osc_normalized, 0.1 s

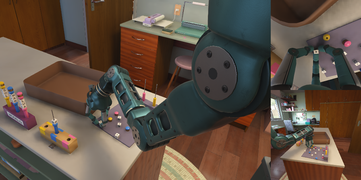R 437 -320 22, 0 0 -100, -96 -28 0, 16, tips 0 -16 152, 15 9 152, -14 8 153. Base. Camera 158 244 614, 20 -80 -56, -96 -28 6

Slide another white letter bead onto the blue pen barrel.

[0.000, 0.000, 0.000, 0.000, 0.000, 0.000, 1.00, 0.000, 0.024, -0.019, -0.024, -0.015, -0.012, 0.027, -0.012, -0.018, 0.000, 0.000, 0.000]
